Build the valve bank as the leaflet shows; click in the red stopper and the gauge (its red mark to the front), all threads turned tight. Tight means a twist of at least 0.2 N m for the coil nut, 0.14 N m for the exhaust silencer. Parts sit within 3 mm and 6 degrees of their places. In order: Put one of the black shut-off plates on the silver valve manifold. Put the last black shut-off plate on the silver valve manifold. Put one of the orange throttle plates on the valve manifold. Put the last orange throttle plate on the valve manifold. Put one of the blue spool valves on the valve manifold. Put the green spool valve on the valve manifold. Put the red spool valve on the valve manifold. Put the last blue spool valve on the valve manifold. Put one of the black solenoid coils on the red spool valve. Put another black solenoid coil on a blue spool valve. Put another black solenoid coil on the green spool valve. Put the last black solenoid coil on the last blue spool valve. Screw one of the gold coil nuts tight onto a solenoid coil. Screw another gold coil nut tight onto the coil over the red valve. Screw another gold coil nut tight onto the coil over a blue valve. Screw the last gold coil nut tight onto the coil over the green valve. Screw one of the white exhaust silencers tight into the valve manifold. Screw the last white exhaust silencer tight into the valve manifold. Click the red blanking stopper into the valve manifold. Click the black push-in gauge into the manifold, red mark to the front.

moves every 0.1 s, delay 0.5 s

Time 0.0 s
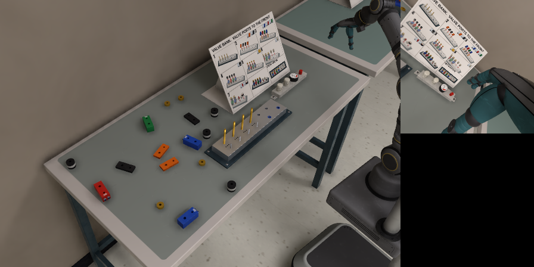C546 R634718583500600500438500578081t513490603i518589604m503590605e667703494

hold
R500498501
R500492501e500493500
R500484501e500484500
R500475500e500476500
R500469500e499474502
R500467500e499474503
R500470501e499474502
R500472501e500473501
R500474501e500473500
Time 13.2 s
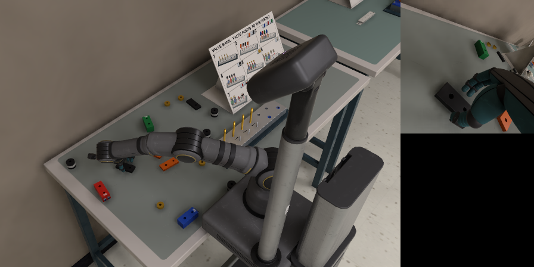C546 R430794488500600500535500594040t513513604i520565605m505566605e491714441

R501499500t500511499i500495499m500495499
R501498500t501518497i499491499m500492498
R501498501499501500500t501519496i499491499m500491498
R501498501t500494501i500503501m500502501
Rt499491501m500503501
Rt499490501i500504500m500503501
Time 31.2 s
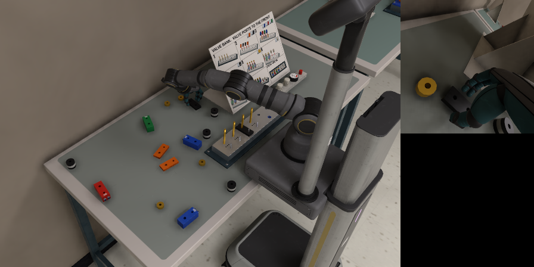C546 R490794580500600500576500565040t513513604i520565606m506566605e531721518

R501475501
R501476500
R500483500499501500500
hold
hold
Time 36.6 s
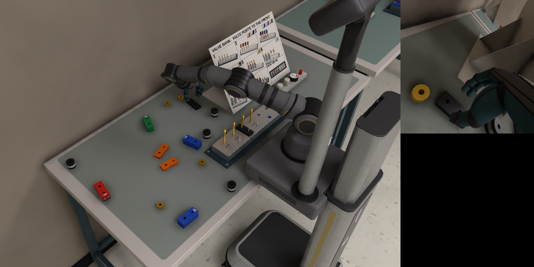C546 R490789580500600500578500563040t513513604i520565606m506566605e532720518

hold
Rt500506500i500494500m500494500
R501500501500499500500t500511500i500488500m500488500
Rt500504499i500497499m500498499
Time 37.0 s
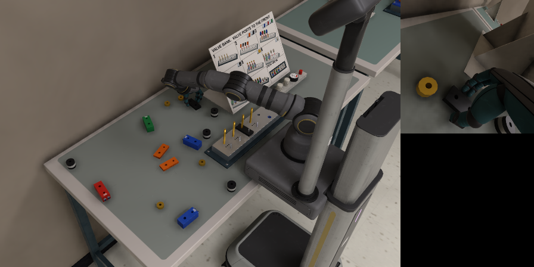C546 R490794580500600500578500563040t513513604i520565606m506566605e531722518

Rt501513497i499494498m500494498
Rt502522493i498491497m499491496
Rt502527491i498486496m499487495
R501499500
R501497500i499486496m500487495
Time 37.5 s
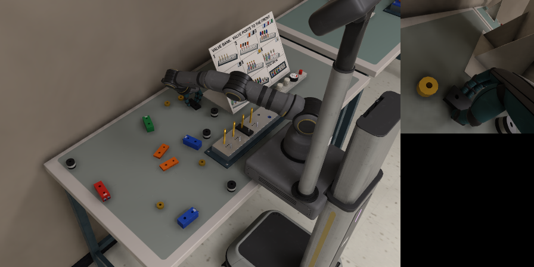C546 R490794580500600500577500563028t513518605i520558606m506559606e531722518

R502490498499499500500
R504480496500496500500
R510468490500487500500
R517460483500477500500
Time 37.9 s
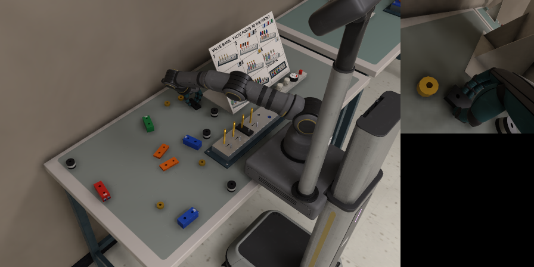C546 R490794580500600500577500563024t513522604i519558605m505559604e531722518

R526453474500466500500
R532449466499457500500
R537446460499451500500
R540445457499449499500
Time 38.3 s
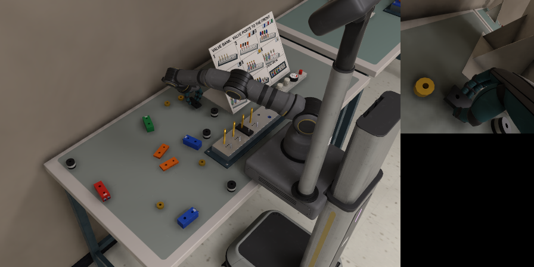C546 R491789579500600500574500567024t513521604i520558605m506558604e532715515

R542444455499448499500
R543444455499448499500
R544446456499449499500
R543449459500451499500
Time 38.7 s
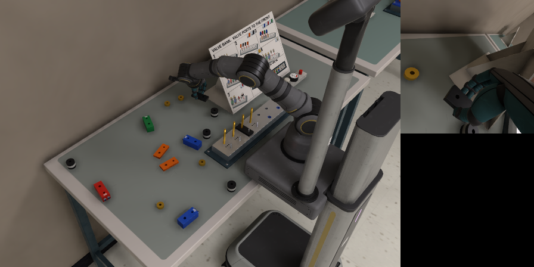C546 R499773569499600500539500592024t513521604i520558605m506558604e546688502

R539457465500457499500
R534465471500464499500
R526475479499473499500
R518483486499482499500
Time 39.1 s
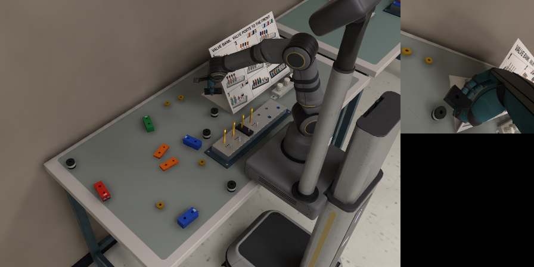C546 R513754554499600500480500598024t512521604i520558605m506558604e584671499

R510490493499490499500
hold
hold
hold
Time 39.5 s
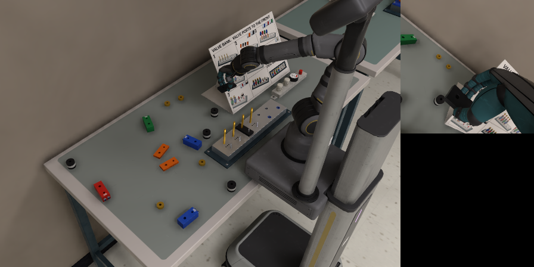C546 R525742543499600500439499579024t512521604i520558605m506558604e616676504

hold
Rt503526491 B496500500
B484500500
B468500500
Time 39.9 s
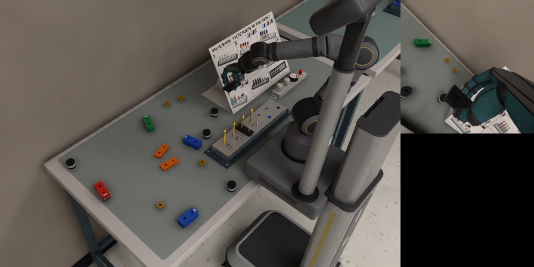C546 R527739541500600500432500573024t512521604i520558605m506558604e622679506

B454500499
B446500499
B445500499
B450500500
B462501500
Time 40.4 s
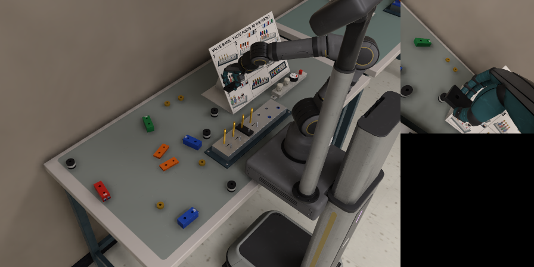C546 R529740539501600499432501574024t513521604i520558605m506558604e626679502

B478501500
hold
hold
hold
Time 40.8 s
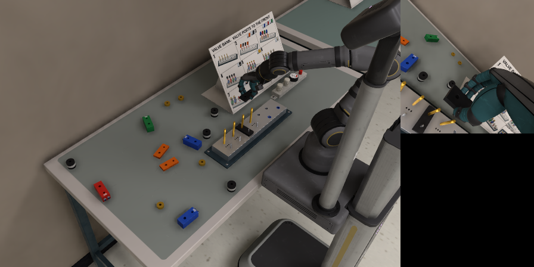C546 R546739524500600500433500574024t513521604i520558605m506558604e642679487

hold
hold
hold
R499500501500499500500
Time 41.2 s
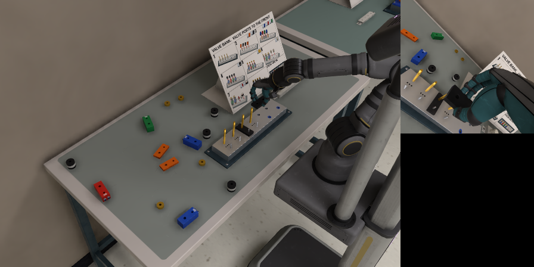C546 R551739519500600500433500574024t513521604i520558605m506558604e645678483

R497502501500495500500
R494504501500489500500
R490508500500480500500
R486511500500471500500
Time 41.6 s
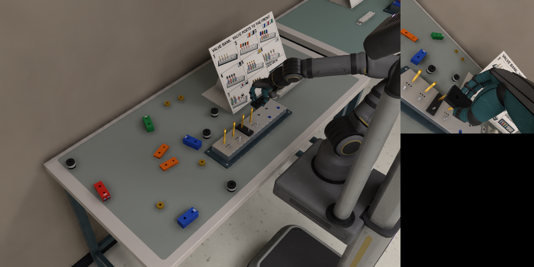C546 R551739519500600500433500574024t513521604i520558605m506558604e646679483

R482515500500463500500t504526490e499511539
R479517501500457501500
R479520501499453501500
R480522501500452501500
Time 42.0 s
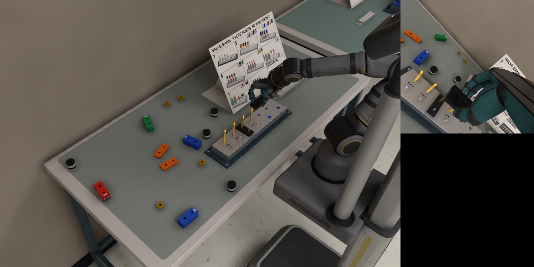C546 R550741519501600500425501566024t513521604i520558605m506558604e645679485

R482523501500451500500e488546570
R484524501500451500500e482553567
R486523501500451500500e477557561
R487523500500452500500
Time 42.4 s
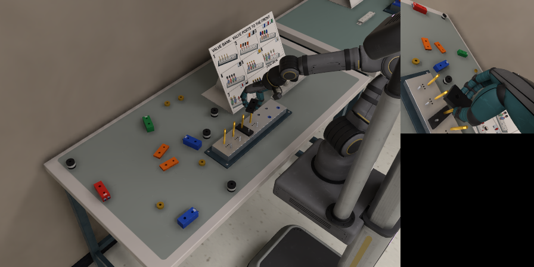C546 R543746519500600500404500527024t513521604i520558605m506558604e645684500

R490522499500456501500
R492521499500463501500e470527523
R495519500500473501500e477515513
R497516500501483500500
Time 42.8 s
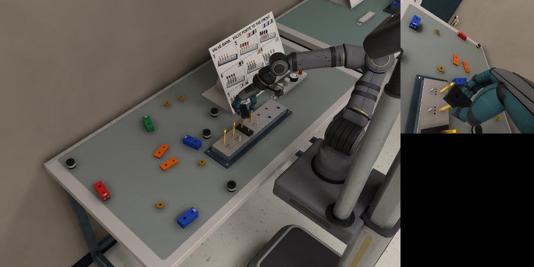C546 R538753519500600499404500472024t514521604i520558605m506558604e639700522

R499511500
hold
R500501500500499500500
hold
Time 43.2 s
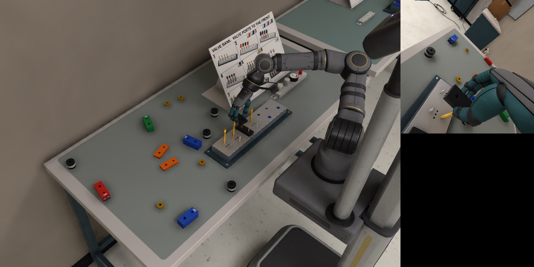C546 R535761519500600499426499433024t514521604i520558605m506558604e630711532

hold
hold
R501500501501501500500
R502501502502501501500
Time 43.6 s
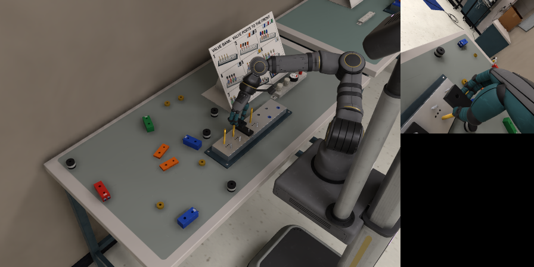C546 R535764518500600500431500427024t514521604i520558605m506558604e628712533

R502503502503502501500t502526490i499488497
R502505501502501501500
R501506501
R500506500
R500504500
hold
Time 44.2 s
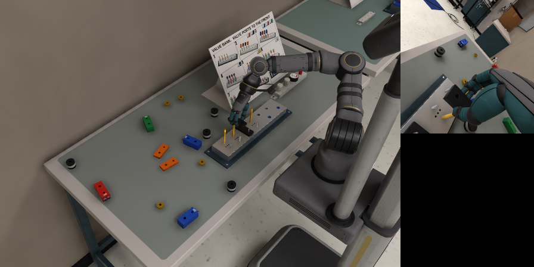C546 R535764519500600501431500428024t514521604i520558605m506558604e629712532

R500501500
hold
hold
R500509501499500499500e497499500
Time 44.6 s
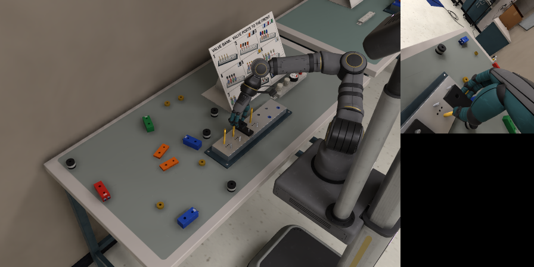C546 R535766519499600502430501428024t514522604i521558605m506558604e629712532

R500518501498500498500e494497500
R499530501497500496500
R499536502496501495500
R499536502496501495500e487506505
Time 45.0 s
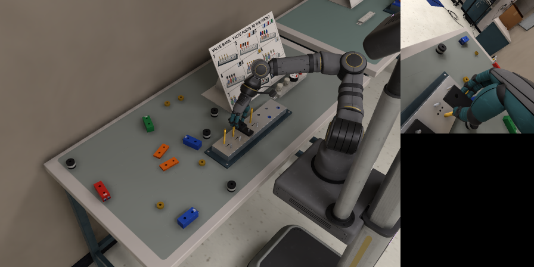C546 R535766519499600502430501428024t514522604i521558605m506558604e629712532

R500531502497501496500e488502503
R500524501e490500502
R501518501e494502502
R501511501e498502501
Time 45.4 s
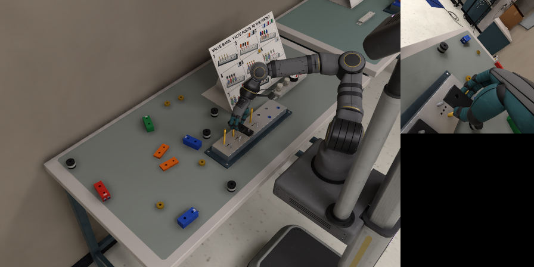C546 R535772519502600500431501428024t513522604i521558605m506559605e627713533

R501506501
hold
hold
hold
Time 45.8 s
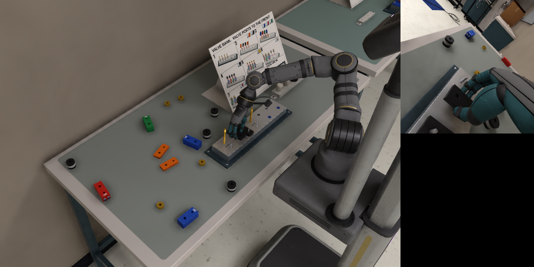C546 R535782519506600497430502429024t513522604i521559605m506559605e623714534

Rt502519494i498490498m499489497
R501498502t501507498i499496499m499496499
Rt500499500i500501500m500501500
hold
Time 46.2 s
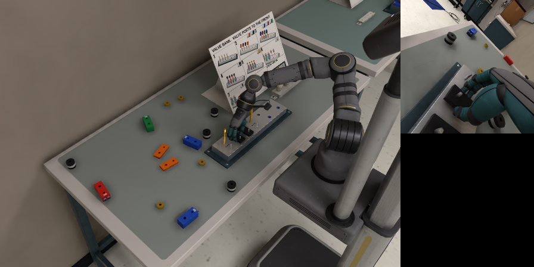C546 R535785519506600497430502429024t513522604i521559605m506559605e623714534

R500499501t500498500i500501500m500501500
Rt500497500i500501500m500501500
Rt500494500i500503500m500503500
Ri500504499m500504499
Ri500502500m500503500
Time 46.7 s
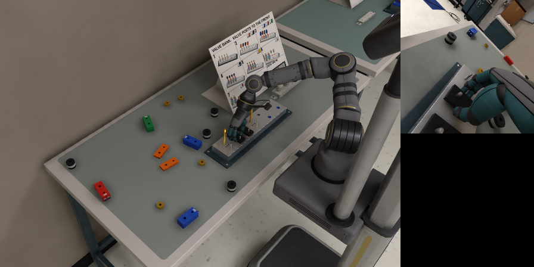C546 R535784519506600497430502429027t513521604i521561606m506561605e623714534

R500496500i499500500m499500500
R500487500m499498500
R500474500t500500501
R500457500i500499500
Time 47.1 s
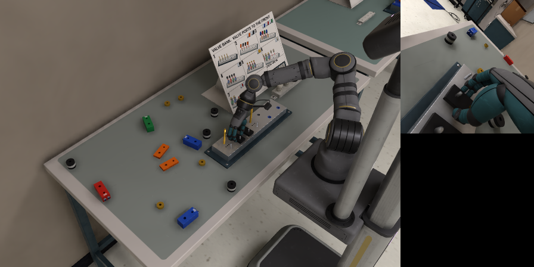C546 R535784519506600497430502429034t513517604i521563606m506564605e623714534

R500444501
R500438500
R501442500
R500454500
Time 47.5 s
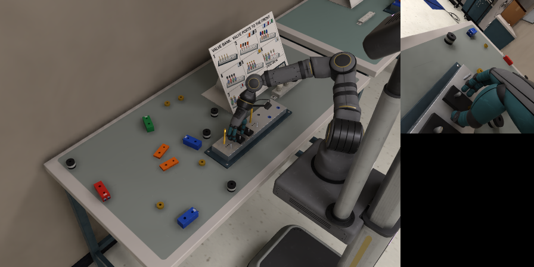C546 R535782519506600497430502429037t513515604i520564605m505565605e623713534

R500468500
R500483500
hold
hold
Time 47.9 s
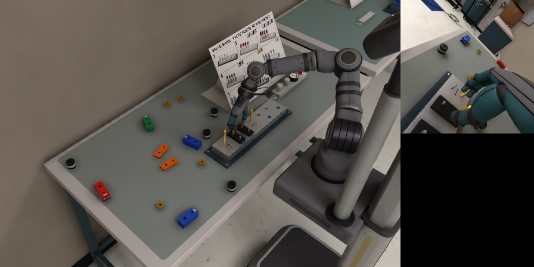C546 R535765519506600497430502429036t513515605i520564605m505564605e625706530

hold
hold
R500498501
R502493504501501501500
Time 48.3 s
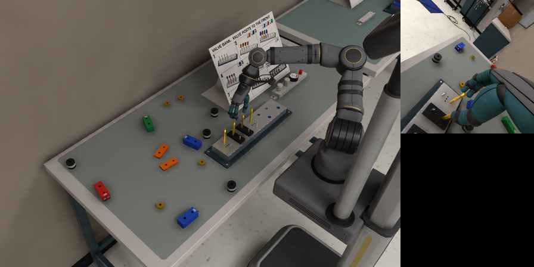C546 R535754519506600497430502429036t513515605i520564605m505564605e626703529

R504484507502501503500
R507475511504503505500e514488489
R511465514505503507500e519482483
R514456516508504508500e523476475
R517449515510504509500e525472469
R519445512512504509500e525469461
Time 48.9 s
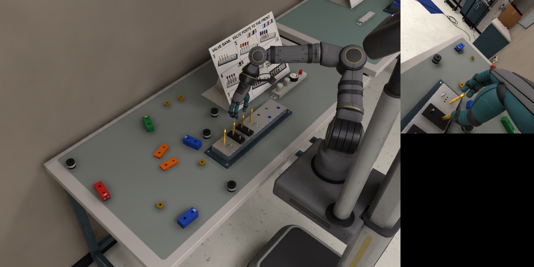C546 R535753520505600497430502429036t513515605i520564605m505564605e627702528

R521444507513504508500e523467454
R520446501514503507500e518466448
R516451495515501504500e510466443
R511460490515500501500e500467440
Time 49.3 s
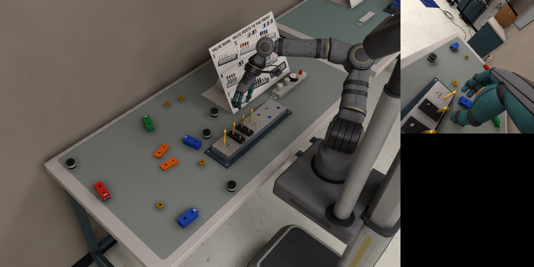C546 R539741524497600504427501432036t513515605i520564605m505564605e634696521

R504471485514499498500e489469440
R497485483512498495500e479472442
R490499483509498492500e468475448
R485514486505497490500e459479456
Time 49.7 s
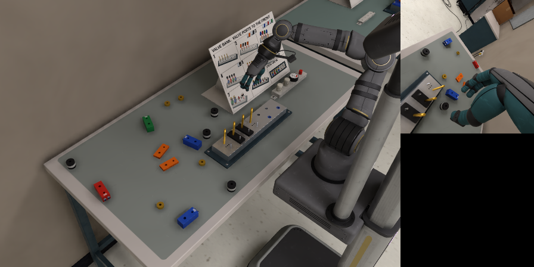C546 R545723527488597520424504435036t513515605i520564605m505564605e641685505

R482527490500497489500e452484467
R481538494496497489500e449489478
R481545498492497490500e448494490
R484550501489498491500e450499500
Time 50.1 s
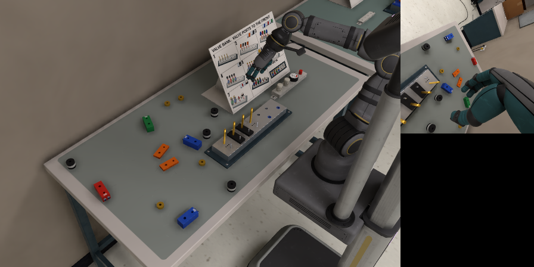C546 R547713523489593535425516436036t513515605i520564605m505564605e635675486

R487552503486499493500
R490551504484500495500
R492547504483501497500e466506522
R494542504484501499500e473507524
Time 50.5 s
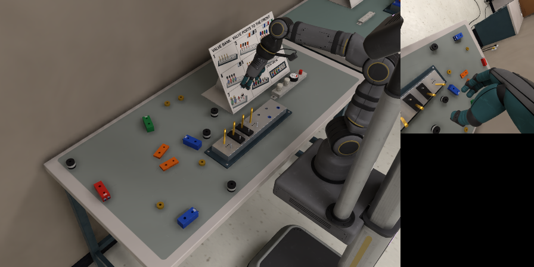C546 R541722519500593536430525434036t513515605i520564605m505564605e619670477

R496536504485502501500e480508525
R497529504486502502500e485508522
R498522503489502502500e489507518
R499515502491502502500e493505514
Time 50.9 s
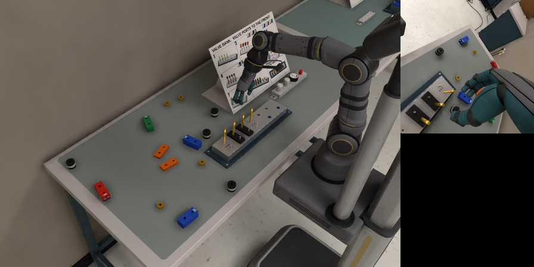C546 R537739519508598521433520429036t513515605i520564605m505564605e605672480

R499509501
R500505501497501501500
hold
hold
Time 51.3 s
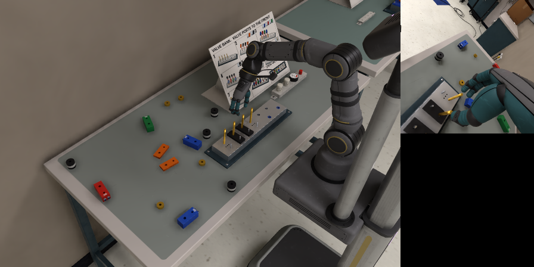C546 R536751519508600503431508428036t513515605i520564605m505564605e599674488

hold
R493501500500504500500t500498500i500502500m500502500
R483503499501510500500
R469506497502518501500
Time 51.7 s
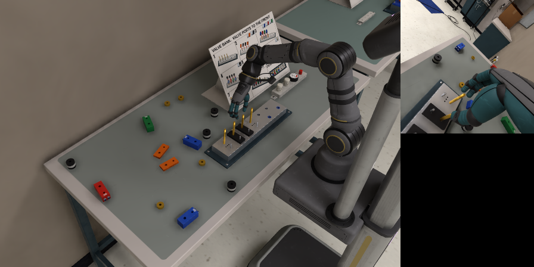C546 R535754519506600497430502429036t513515605i520564605m505564605e598675490

R456509496502525501500
R441514493502531501500
R429519491502536501500
R421523489503538501500
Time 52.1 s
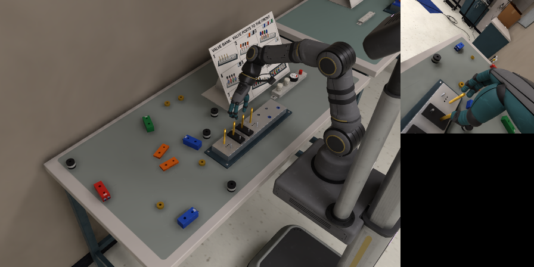C546 R533755519506600497427502431038t513514605i520565605m505565605e597675491

R417526488503538502500
R417529489503538503500
R417532490503538503500
R420536492503538503500
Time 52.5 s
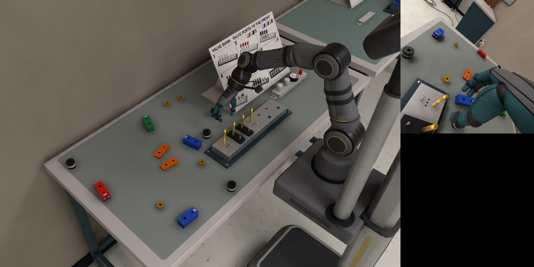C546 R516759517505600497410503457040t513513605i520565605m505566605e592677490

R423538494503537503500
R433538496503533503500
R445536497503528503500
R462532497502519503500
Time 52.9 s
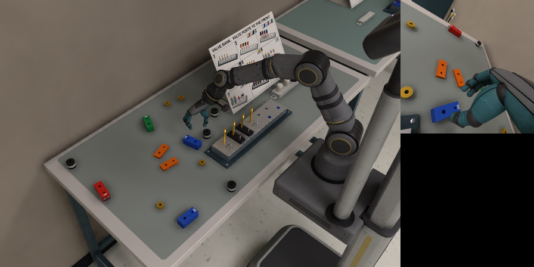C546 R489768514504600498400504499040t513513605i520565605m505566605e577685488

R477527498502512502500
R489518499
hold
R499503500500501501500
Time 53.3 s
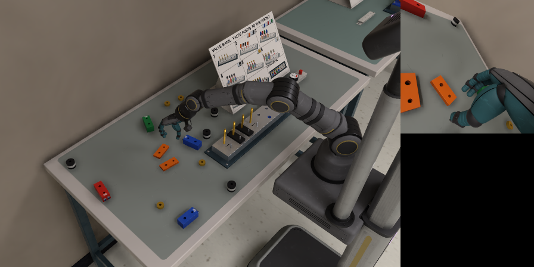C546 R466781512502600499407502537040t513513605i520565605m505566605e558704476

R501500501
hold
hold
hold
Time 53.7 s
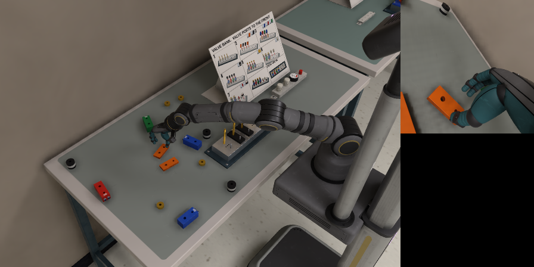C546 R460788511501600501412500547040t513513605i520565605m505566605e553715474

R502505500500501500500
R503511499500502500500
R504516499
R503516499
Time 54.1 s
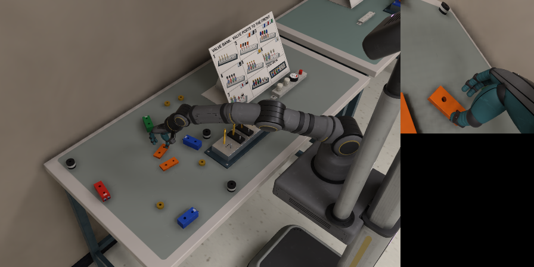C546 R460788512500600500412500547040t513513605i520565605m505566605e553714473

R503512500
hold
hold
hold
hold
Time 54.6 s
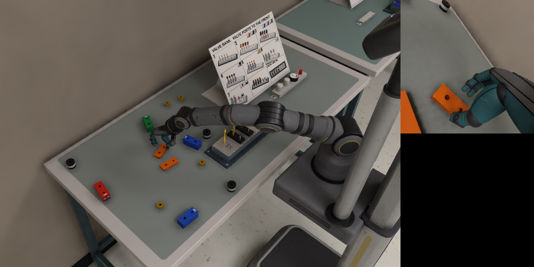C546 R461792511500600500413500549040t513513605i520565605m505566605e552716473

R500499501500501500500t500506500i500494500m500495500
Rt500512500i500489500m500489500
Rt500508500i500492500m500491500
R501499500500501500500t500508498i500496499m500497499
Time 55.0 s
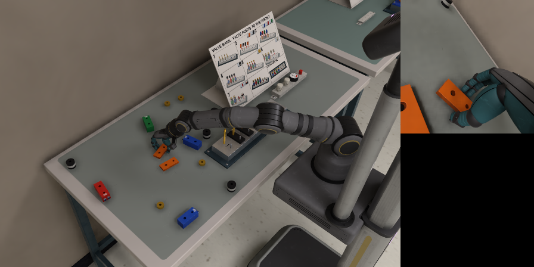C546 R461794511500600500413500549040t513513605i520565605m505566605e552717473

Rt502518494i499493497m500495497
Rt503528489i498489496m500490495
Ri498487496m500488495
R501498501i498485496m499487495
R502490502499501500500t502525491
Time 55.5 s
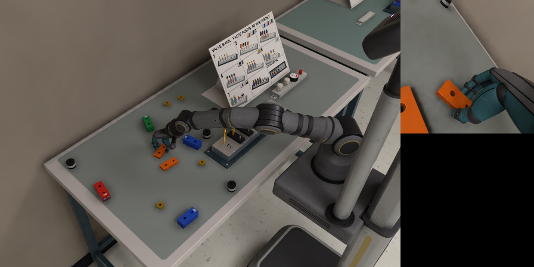C546 R461794511500600500413500550027t513519605i520558606m505559605e552717472

R505480504500503500500
R514470508500511500500m500487496
R526465512500520500500
R541462518500531500500e514476464
